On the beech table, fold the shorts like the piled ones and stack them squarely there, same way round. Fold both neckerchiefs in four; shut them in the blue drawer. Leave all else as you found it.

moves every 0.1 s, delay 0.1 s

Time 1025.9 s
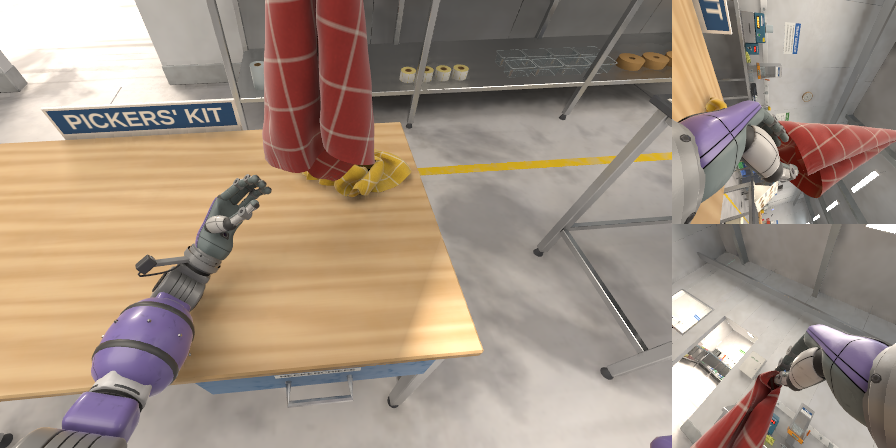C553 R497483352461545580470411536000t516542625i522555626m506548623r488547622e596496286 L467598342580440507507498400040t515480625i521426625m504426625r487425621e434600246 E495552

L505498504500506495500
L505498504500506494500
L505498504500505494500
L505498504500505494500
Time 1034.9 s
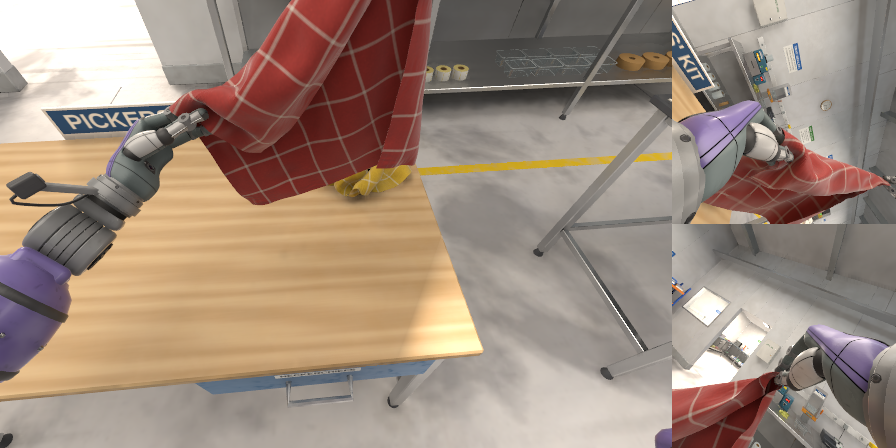C553 R528499355457559568463419546000t516542625i522555626m506548623r488547622e616508268 L454560344590468530530497405000t515458626i522447627m505452625r487453622e395579237 E495552

R514517501497498499500 L488478500498491511500
R514518501497499499500 L489477500499491510500
R513518501497499499500 L490477500499491510500
R512519501497498499500 L491476501499491511500
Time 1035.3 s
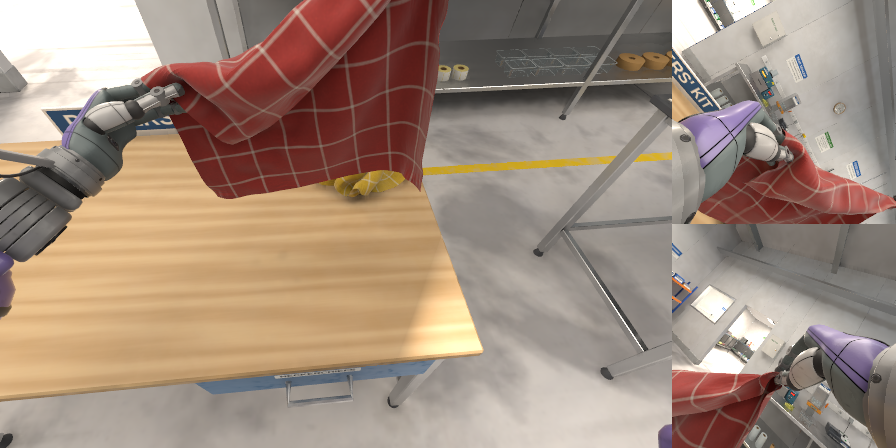C553 R534507355456563564461422549000t516542625i522555626m506548623r488547622e619511264 L448552345589483542543500410000t515458626i522447626m505452625r487453622e389570234 E495552

R511519500497498499500 L492476501499492511500
R510520501497498499500 L493476501499492511500
R509521501497498499500 L494476501498492511500
R507520500497499499500 L496476502498492510500
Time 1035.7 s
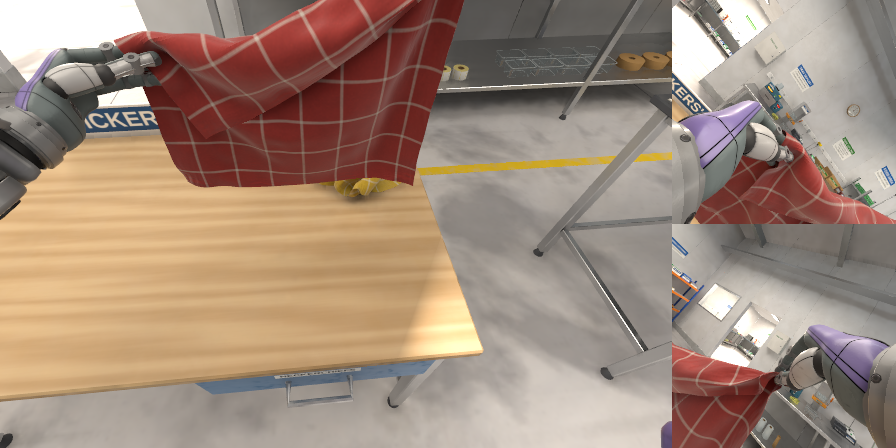C553 R539515355455566560458425551000t516543625i522555626m506547623r488547622e621513261 L445542345585498553553506416000t515458626i522447626m505452625r487453622e383559235 E495552

R506518500497499499500 L497478501499492509500
R504516500497499499500 L497480500499493509500
R503514500498499500500 L498483501499495507500
R502512499498499500500 L499486501499496506500
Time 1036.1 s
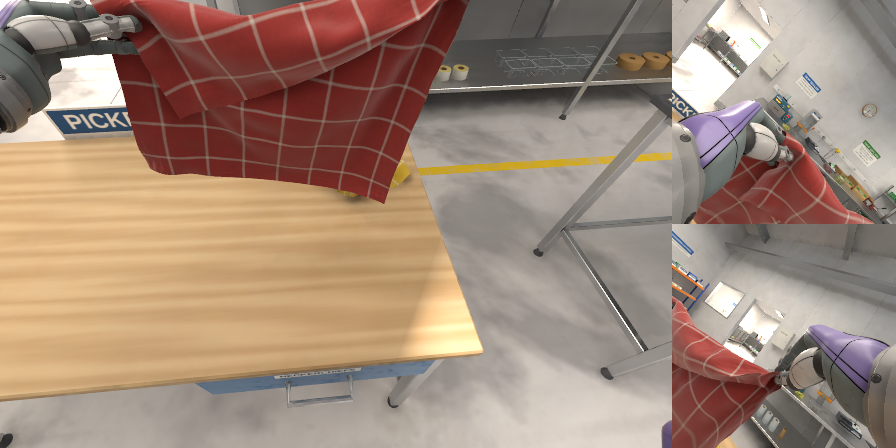C553 R541523355455569557456428554000t516543624i522555626m506547623r488547622e622515259 L443533346577511562561513422000t515458626i522447626m505452624r487453622e380549237 E495552

R502510500e502505500 L500489501500496505500
R502507500499499499500e501505500 L500491500500497504500
R501505500e501504500 L500496500
hold
